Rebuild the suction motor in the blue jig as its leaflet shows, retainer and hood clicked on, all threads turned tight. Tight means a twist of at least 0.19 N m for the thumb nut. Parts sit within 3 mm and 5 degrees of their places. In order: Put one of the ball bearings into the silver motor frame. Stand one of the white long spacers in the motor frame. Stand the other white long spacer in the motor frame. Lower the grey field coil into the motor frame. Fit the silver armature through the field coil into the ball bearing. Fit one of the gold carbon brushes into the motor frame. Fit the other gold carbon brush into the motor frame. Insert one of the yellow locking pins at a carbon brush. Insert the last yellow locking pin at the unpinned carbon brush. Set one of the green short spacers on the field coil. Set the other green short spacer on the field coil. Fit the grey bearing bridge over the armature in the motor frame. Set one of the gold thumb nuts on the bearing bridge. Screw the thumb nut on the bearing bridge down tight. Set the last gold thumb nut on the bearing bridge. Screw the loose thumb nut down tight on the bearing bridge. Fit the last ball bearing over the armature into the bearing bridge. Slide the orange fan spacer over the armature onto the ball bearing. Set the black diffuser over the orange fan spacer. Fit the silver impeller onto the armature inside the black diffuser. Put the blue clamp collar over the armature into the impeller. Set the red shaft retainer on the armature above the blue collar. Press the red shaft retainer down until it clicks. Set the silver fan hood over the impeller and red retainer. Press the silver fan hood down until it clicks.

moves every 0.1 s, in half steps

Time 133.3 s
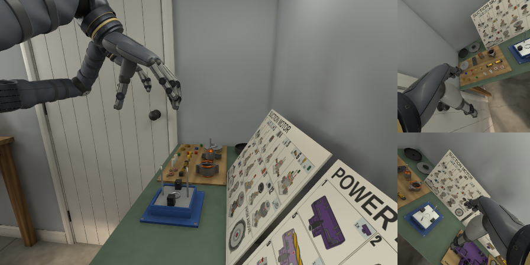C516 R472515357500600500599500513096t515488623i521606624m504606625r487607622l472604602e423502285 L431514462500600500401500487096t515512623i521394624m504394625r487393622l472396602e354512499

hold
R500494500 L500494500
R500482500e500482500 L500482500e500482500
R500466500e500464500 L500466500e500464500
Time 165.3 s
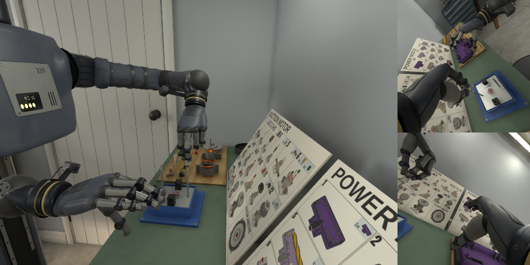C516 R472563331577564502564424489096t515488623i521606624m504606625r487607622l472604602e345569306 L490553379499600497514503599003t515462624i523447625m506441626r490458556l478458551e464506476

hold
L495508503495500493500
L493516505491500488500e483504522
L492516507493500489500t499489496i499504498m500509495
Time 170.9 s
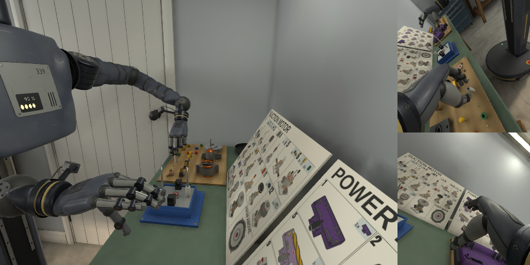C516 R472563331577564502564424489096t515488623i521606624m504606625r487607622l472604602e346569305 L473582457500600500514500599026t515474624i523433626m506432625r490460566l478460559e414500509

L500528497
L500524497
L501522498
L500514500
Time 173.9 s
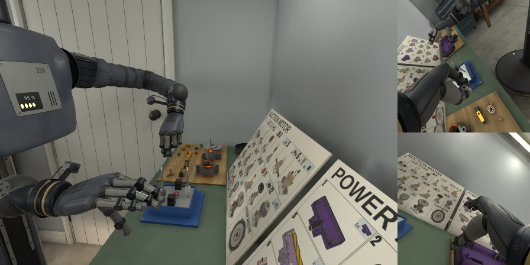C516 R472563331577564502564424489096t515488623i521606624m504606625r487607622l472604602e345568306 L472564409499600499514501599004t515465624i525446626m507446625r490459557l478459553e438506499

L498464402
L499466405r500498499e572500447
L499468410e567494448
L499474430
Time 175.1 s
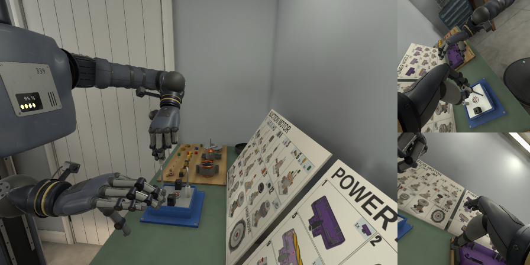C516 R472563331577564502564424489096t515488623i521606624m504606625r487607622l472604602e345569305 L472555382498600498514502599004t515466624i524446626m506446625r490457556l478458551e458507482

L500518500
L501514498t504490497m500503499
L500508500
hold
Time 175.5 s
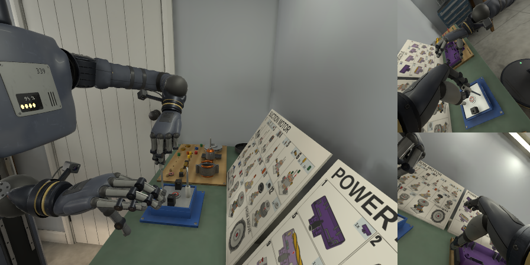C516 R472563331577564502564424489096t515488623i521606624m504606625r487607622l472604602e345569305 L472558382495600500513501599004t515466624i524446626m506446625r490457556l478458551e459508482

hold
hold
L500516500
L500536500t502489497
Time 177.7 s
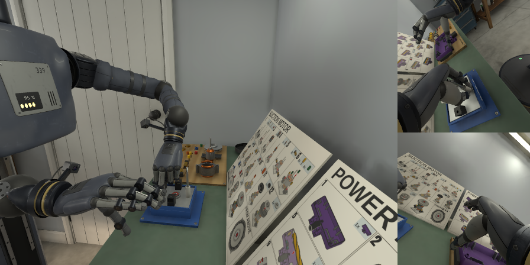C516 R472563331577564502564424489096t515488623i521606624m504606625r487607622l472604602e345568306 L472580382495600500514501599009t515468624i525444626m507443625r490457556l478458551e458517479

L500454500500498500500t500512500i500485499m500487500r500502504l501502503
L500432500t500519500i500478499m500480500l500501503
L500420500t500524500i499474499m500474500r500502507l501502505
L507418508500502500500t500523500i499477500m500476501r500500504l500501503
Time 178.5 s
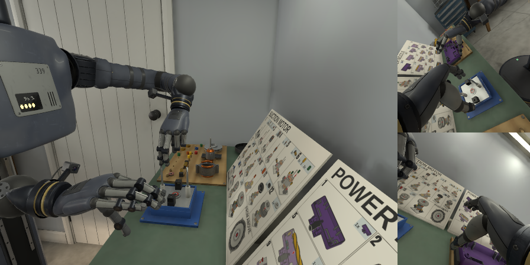C516 R472563331577564502564424489096t515488623i521606624m504606625r487607622l472604602e345569305 L479557391496600500520501598076t515499624i524408625m507408626r490459564l478460558e455507485

L563518585501520498500r500500502l500500501
L564524584501522498500
L564528581500524497500r500501501
L562530580500522497500l501501501e502504497
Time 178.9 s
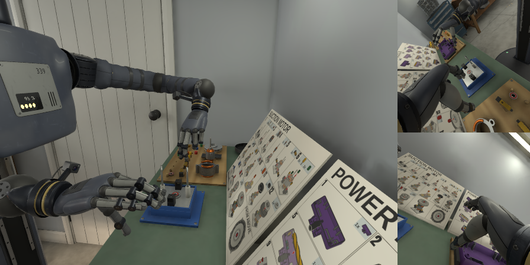C516 R472563331577564502564424489096t515488623i521606624m504606625r487607622l472604602e345569305 L492562409497600500535501594076t515499624i524408625m506408626r490459566l478460559e453509488

L559534580500522497500
L557542576501520496500
L550550565501516496500
L534550544501512498500
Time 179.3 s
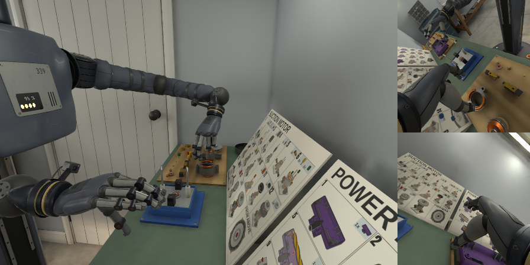C516 R472563331577564502564424489096t515488623i521606624m504606625r487607622l472604602e345569305 L504570425500600500547500588076t515499624i524408625m506408626r490460566l479461560e454511485

L517544524
L507526508501502498500
L500510500
L498500499
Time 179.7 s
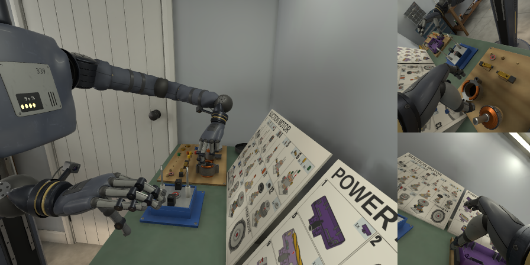C516 R472563331577564502564424489096t515488623i521606624m504606625r487607622l472604602e345569306 L507577428500600500550500587076t515499624i524408625m506408626r490460566l479461560e455514484

hold
hold
hold
L501514498
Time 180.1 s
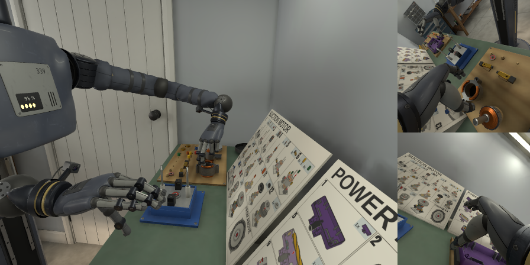C516 R472563331577564502564424489096t515488623i521606624m504606625r487607622l472604602e345569306 L507577428500600500550500587076t515499624i524408625m506408626r490460566l479461560e455514484

L501530496500498500500
L501534496
L500530497502498501500e502506494
L498528499e505502494
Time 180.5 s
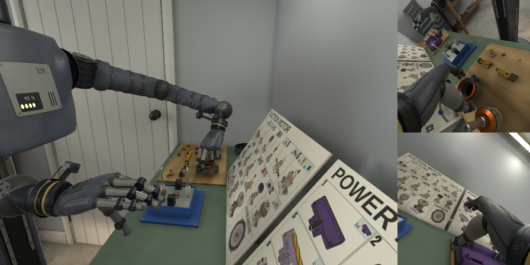C516 R472562331577564502564424489096t515488623i521606624m504606625r487607622l472604602e345569306 L507584427499600501549500587076t515499624i524408625m506408626r490460566l479461560e456516482

L500522500e501506496
L500514500
hold
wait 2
Lt500491500i500508500m500508500
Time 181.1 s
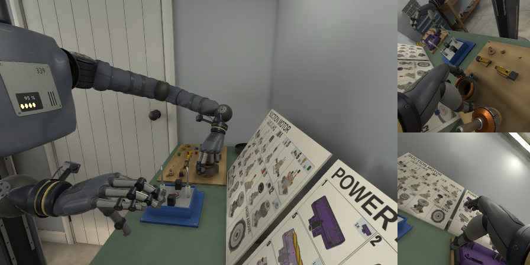C516 R472563331577564502564424489096t515488623i521606624m504606625r487607622l472604602e345568306 L507586427499600501549500587076t515499624i524408625m506408626r490460566l479461560e456517481

Lt500488500i500512500m500512500
L500500500500502500500t500488500i500511500m500512500
Lt500497500i500501500m500502499
Lt501485499i499506500m500505499r500499498l500500498
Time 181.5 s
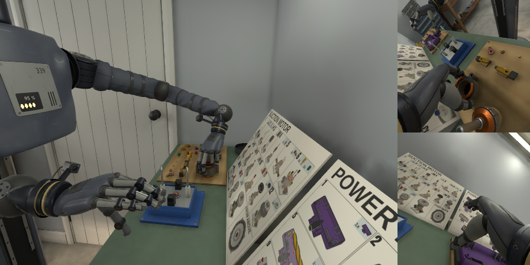C516 R472563331577564502564424489096t515488623i521606624m504606625r487607622l472604602e345568306 L507586427499600501550500587058t515491624i524417626m506418626r490460566l479461560e456517481

L500500500500502500500t502471495i499513499m500511497r500500497
Lt503464492i499517498m500515496r500500497l501500497
Lr500500497
L498498499500502500500t503464491i498521497m500518496r500500497l501499497
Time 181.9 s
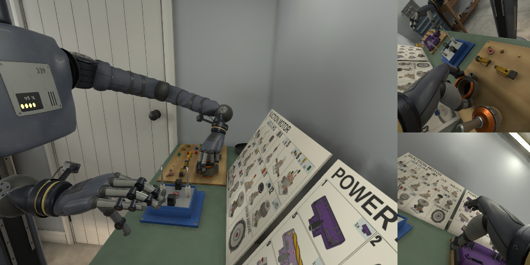C516 R472563331577564502564424489096t515488623i521606624m504606625r487607622l472604602e345568306 L507586427499600501550500586054t515487624i524417626m506418625r490460563l479461557e457517481

L498496499r500500497
L497478498500498500500r500500497l500500498
L496458492498496499500r500500497l500500498
L485440470
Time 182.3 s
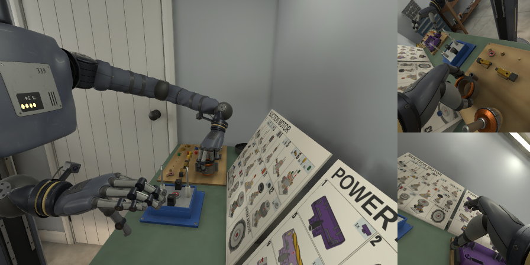C516 R472563331577564502564424489096t515488623i521606624m504606625r487607622l472604602e345568306 L506583426499600501550500587054t515488624i524417626m506419625r490460559l479461554e456516482

L471432444500502500500
L460430425500506500500r499499498l500499498e508474499
L455432418500508500500e515478491
L453436417500510500500e521478483
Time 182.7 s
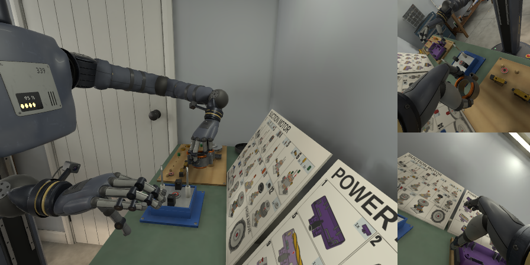C516 R472563331577564502564424489096t515488623i521606624m504606625r487607622l472604602e345568306 L499569412500600501553500585054t515488624i524418626m506419625r490459557l479460552e457511482

L454436416500510500500r500498499l500499499
L454436416499508502500
L453440414499508502500
L453448414500508500500
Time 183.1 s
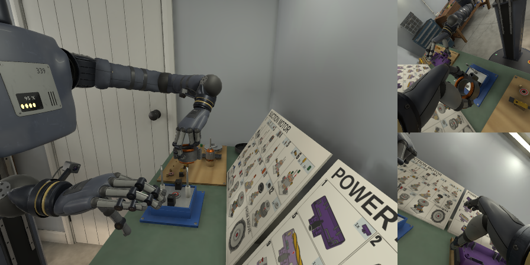C516 R472563331577564502564424489096t515488623i521606624m504606625r487607622l472604602e345568306 L489556394500600501558500581054t515488624i524418626m506419625r490458556l478459551e463508477

L454462416500506500500e532486456
L466490437499504502500e524496463
L480514464499504502500e512508479
L491518488e503508492
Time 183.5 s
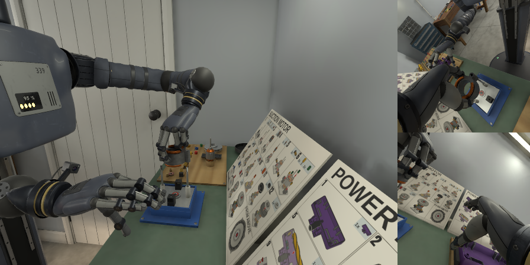C516 R472563331577564502564424489096t515488623i521606624m504606625r487607622l472604602e345568306 L482554381500600501562500579054t515488624i524418626m506419625r490458556l478459551e468507469

L497506498
hold
L498496499
L500498500
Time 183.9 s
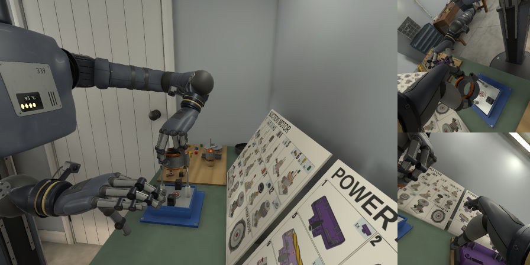C516 R472563331577564502564424489096t515488623i521606624m504606625r487607622l472604602e345568306 L481555381499600501562500579054t515488624i524418626m506419625r490458556l478459551e468508469

L500504500501498498500
L500510500503498500500
L498512499
L500508497
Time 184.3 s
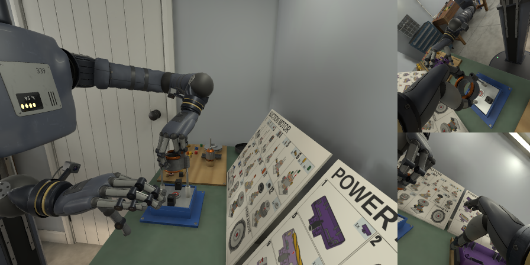C516 R472563331577564502564424489096t515488623i521606624m504606625r487607622l472604602e345568306 L481557381499600502561499579054t515488624i524418626m506419625r490458556l478459551e468508468

L498504499
hold
hold
L500496500
L500498500t502464491r500499500
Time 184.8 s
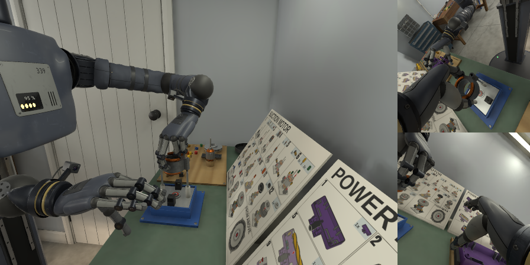C516 R472563331577564502564424489096t515488623i521606624m504606625r487607622l472604602e345568306 L481558380500600502561499579054t515488624i524418626m506419625r490458556l478459551e468509468

L500510500
L498526499
L498536499
L500540500
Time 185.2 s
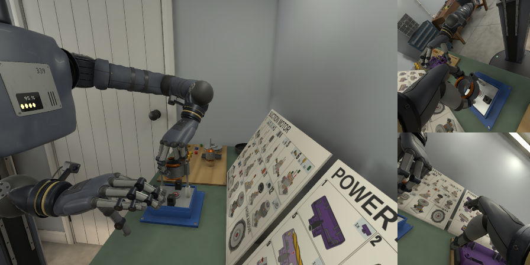C516 R472563331577564502564424489096t515488623i521606624m504606625r487607622l472604602e345568306 L481563380499600502561499579054t515488624i524418626m506419625r490457556l478459551e467512468

L500540500
L500536500
L500526500
L498516499
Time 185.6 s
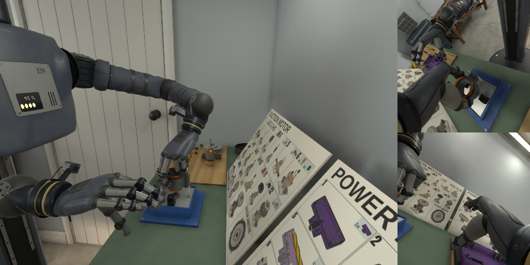C516 R472563331577564502564424489096t515488623i521606624m504606625r487607622l472604602e345568306 L482571380499600502561499579054t515488624i524418626m506419625r490457556l478459551e467516467

L498506499
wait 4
L500500500t500481497i499510499m500509498
Lt501500500i500501500m500501500
Lt500501500i500498500m500499500
L500494500t500502500i500497500m500497500
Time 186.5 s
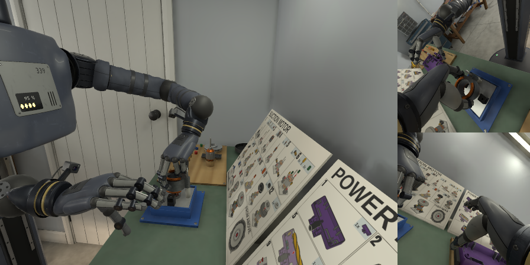C516 R472563331577564502564424489096t515488623i521606624m504606625r487607622l472604602e345568306 L481573380500600502561499579058t515490624i524416626m506418625r490457556l478459551e467516467

L500474500t500503500i500496500m500496500e504482501
L501452506t500507500i500494500m500494500r500501502l500501501e504470508
L509438527500500497500t500505500i500497500m500497500r500500504l501502505
L521438555498500496500t500502500i500501500r500501505l500501504
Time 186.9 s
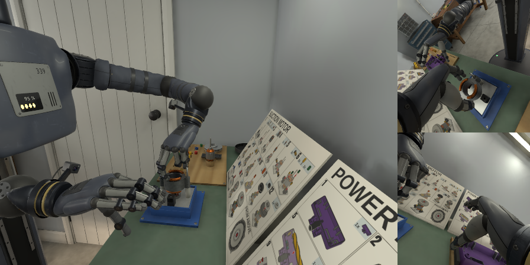C516 R472563331577564502564424489096t515488623i521606624m504606625r487607622l472604602e345569306 L482564382501600502561498579069t515496625i524411626m506412625r490458558l478460552e467511470

L532452582494500495500t500499500r500501503l500501503
L539472599494500495500t500498500r500503504l500501504
L543488607493500492500l501501504e452488561
L544496606493500492500r500501504l501500504e456484552
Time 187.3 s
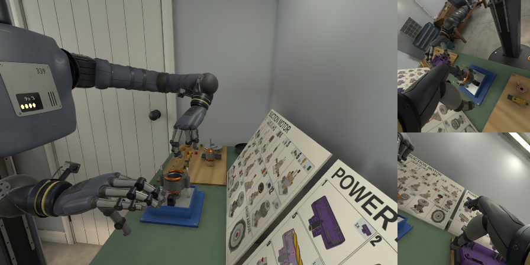C516 R472562331577564502564424489096t515488623i521606624m504606625r487607622l472604602e345569305 L490557402505600497561499579066t515494625i524413626m506413625r490460563l478461558e458508482

L542498605493500492500r500500502
L541498606493500492500r500500502
L543496607493500492500r500500501
L544498606493500492500
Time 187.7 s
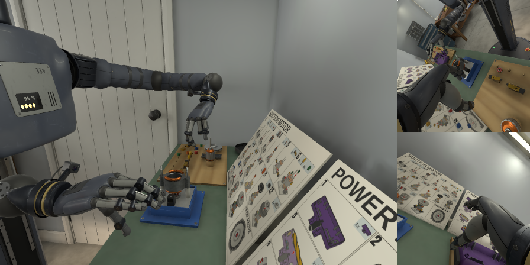C516 R472563331577564502564424489096t515488623i521606624m504606625r487607622l472604602e345569305 L500556424511599491561500579066t515494625i524413626m506413625r490460566l479461560e449506491

L542498602496500492500
L540498598496500492500e484492513
L532496579e492490507
L522498556500500497500
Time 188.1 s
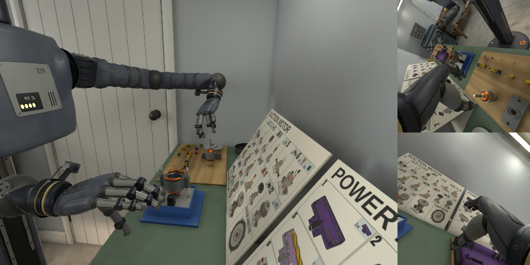C516 R472562331577564502564424489096t515488623i521606624m504606625r487607622l472604602e345569305 L508556445516598487561500579066t515494625i524413626m506413625r490460566l479461560e446505494

L512498527
hold
hold
hold
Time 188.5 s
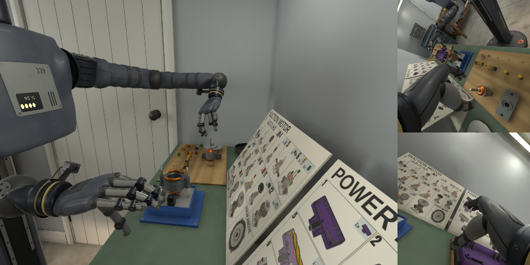C516 R472563331577564502564424489096t515488623i521606624m504606625r487607622l472604602e345569306 L510555448516598487561500579066t515494625i524413626m506413625r490460566l479461560e446505494

hold
hold
Lt500492500i500507500m500508500
Lt500489500i500511500m500512500
Lt500489500i500511500m500512500
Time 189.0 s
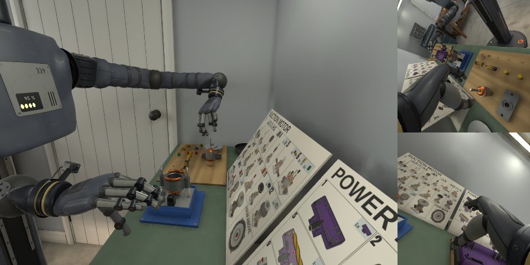C516 R472563331577564502564424489096t515488623i521606624m504606625r487607622l472604602e345569306 L510555448516598488561500579049t515486625i524421626m506422625r490460566l479461560e446505494

L500500500500498500500t500490500i500512500m500512500
Lt500490500i500512500m500511500
Lt500490500i500506500m500505500
L500500500500498500500t500496500i500504500m500504500
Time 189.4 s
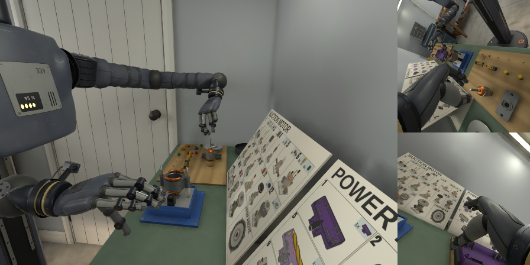C516 R472563331577564502564424489096t515488623i521606624m504606625r487607622l472604602e345569306 L510555448516598488560500580027t515475625i524433626m506432626r490460566l479461560e446505494

Lt500496500
Lt500493498i499506498m500505498l500500499
L500500500498500499500t500498500i500501500m500501500l500501500
L498504499493502492500l500501500
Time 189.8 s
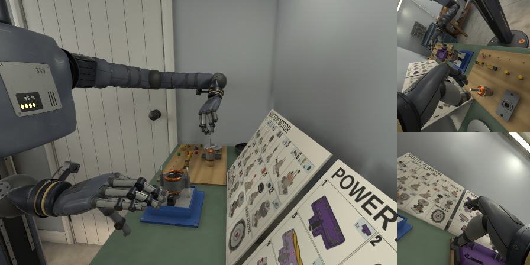C516 R472563331577564502564424489096t515488623i521606624m504606625r487607622l472604602e345569306 L510555448517598487560500580019t515470624i524436625m506435625r490460566l479461559e445505494

L497508500486504482500l500500501
L495514503477504471500l500499500
L492518504470502461500
L492522504465500454500
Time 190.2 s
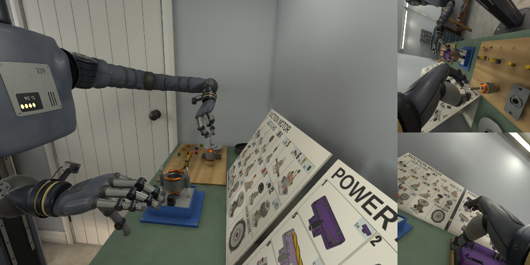C516 R472563331577564502564424489096t515488623i521606624m504606625r487607622l472604602e345569305 L510558448539587470561500579022t515472625i524435626m506435625r490460566l478461560e436507500

L493524505463500453500
L495526503466500456500
L496530502468500460500
L497530500478500470500
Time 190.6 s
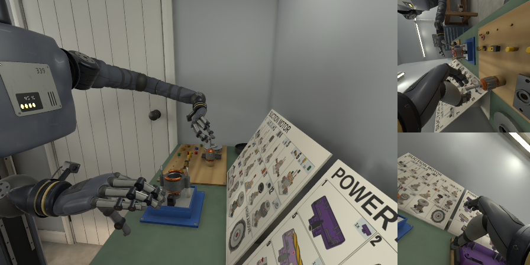C516 R472563331577564502564424489096t515488623i521606624m504606625r487607622l472604602e345569305 L509563448562562452561501579022t515472625i524435626m506435626r490460566l478461560e425508505

L499528502486500482500
L500516500
L498506499497500498500
hold
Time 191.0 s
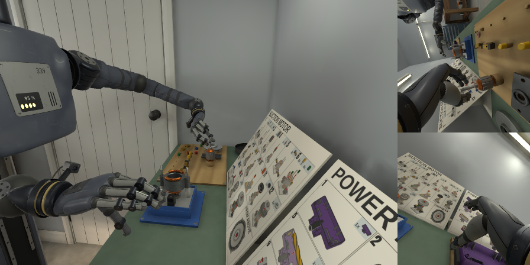C516 R472563331577564502564424489096t515488623i521606624m504606625r487607622l472604602e345569306 L509566448566556449561501579022t515472625i524435626m506435625r490460566l478461560e423509505

hold
Lt500495500i500506500m500505500
Lt500494500i500507500
Lt500494500i500507500m500506500
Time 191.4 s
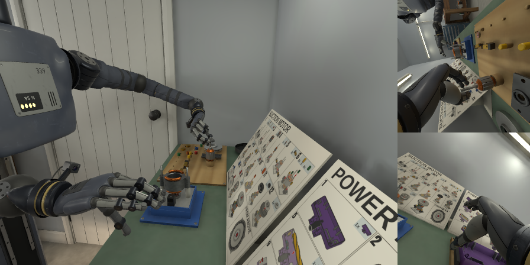C516 R472563331577564502564424489096t515488623i521606624m504606625r487607622l472604602e345569306 L509566448565556449561501579013t515468625i524440626m506439626r490460566l478461560e423509505

Lt500494500i500507500m500506500
Lt500495500i500507500m500506500
Lt500495499i500507499m500506499
Lt500499500i499503499m500506500
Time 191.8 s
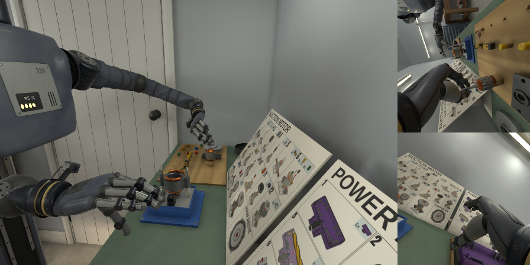C516 R472563331577564502564424489096t515488623i521606624m504606625r487607622l472604602e345569306 L509566448565556449561501579003t515464625i525446626m506446625r490460566l478461560e423509505

Lt500494498i499505498m500502499
Lt501487496i498507498m500503498r500499498l501500498
Lt502481493i498509496m500504496r500500497
Li497510496m500505496l501500497
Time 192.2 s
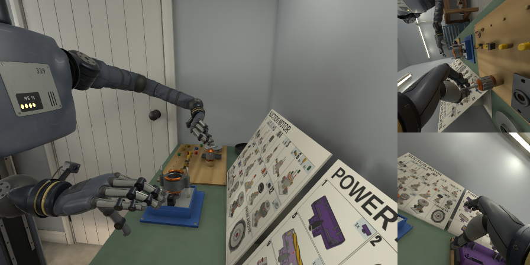C516 R472563331577564502564424489096t515488623i521606624m504606625r487607622l472604602e345569306 L509566448565556449561501579001t515463624i525446626m507447625r490460564l479461558e423509505

L501496498r500500497
L501480498i497511496r500500497l500500498
L500462497r500500497l500500498
L495452491r500500497l500500498
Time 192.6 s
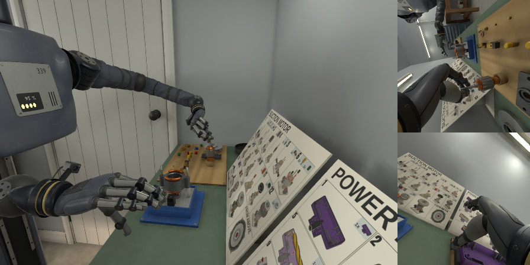C516 R472563331577564502564424489096t515488623i521606624m504606625r487607622l472604602e345569306 L509561447565556449561501579001t515462624i525445626m507446624r490460560l479461555e423508506

L489452479501502498500
L477454451501504498500t501485495m499506498r500499497l500499498
L466456427500506500500
L457462413500506500500
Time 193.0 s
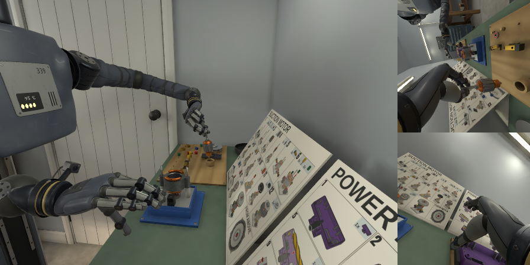C516 R472563331577564502564424489096t515488623i521606624m504606625r487607622l472604602e345569306 L504552436564556448563500577001t515462624i525446626m506447625r491459558l479460553e420505507

L457466410498508499500r499499499l500499498
L456468407498508499500
L456468407500508500500
L456468407500510500500i497512495r500499499l500499499
